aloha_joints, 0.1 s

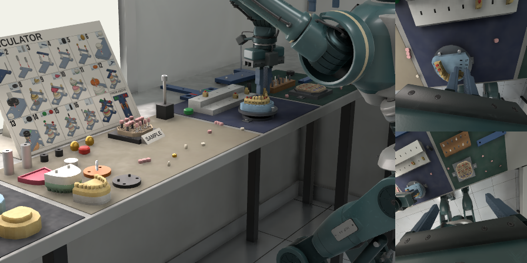R joints 143 39 -103 109 -45 97 -111, 325 -136 291, 0 0 -100, 0 -100 0, 110. L joints 132 32 -127 126 -66 62 65, 340 121 75, 0 0 -100, -21 -98 0, 13. Torso joints 272. Base. Camera -822 1534 553, 67 -67 -31, -70 -71 0
[2.299, 0.551, -2.216, 2.200, -1.148, 1.081, 1.126, 0.12, 2.496, 0.672, -1.790, 1.907, -0.777, 1.699, -1.934, 1.00, 0.272, 0.000, 0.000, 0.000]

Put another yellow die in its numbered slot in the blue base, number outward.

[2.293, 0.552, -2.219, 2.203, -1.152, 1.078, 1.127, 0.07, 2.496, 0.672, -1.790, 1.907, -0.777, 1.699, -1.934, 1.00, 0.272, 0.000, 0.000, 0.000]
